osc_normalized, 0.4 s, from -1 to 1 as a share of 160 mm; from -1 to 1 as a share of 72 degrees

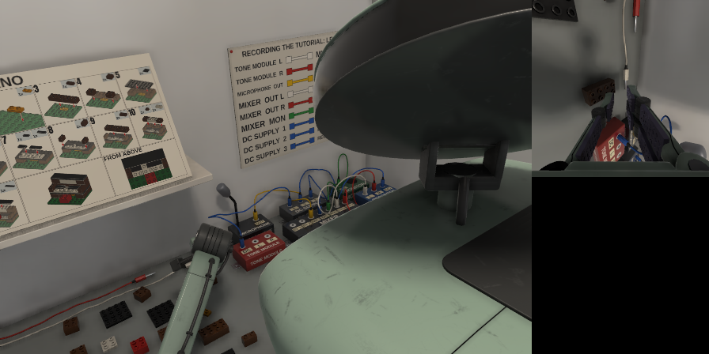R 798 37 76, 72 -11 -69, 69 -1 72, 20. Base. Camera -19 294 706, 78 -45 -43, -53 -84 -8

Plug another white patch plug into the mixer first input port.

[0.312, 0.108, -0.132, 0.000, 0.136, -0.001, 0.66, 0.000, 0.000, 0.000]
